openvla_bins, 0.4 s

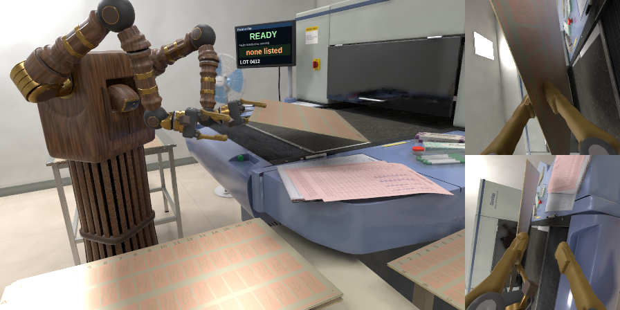R -26 -83 993, 99 15 4, -15 95 29, 46. L 110 -167 1151, 97 -13 -18, 17 95 24, 2. Camera 474, -6 -95 -29

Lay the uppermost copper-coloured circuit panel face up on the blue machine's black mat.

133 143 147 127 117 168 125 156 112 196 126 91 127 1
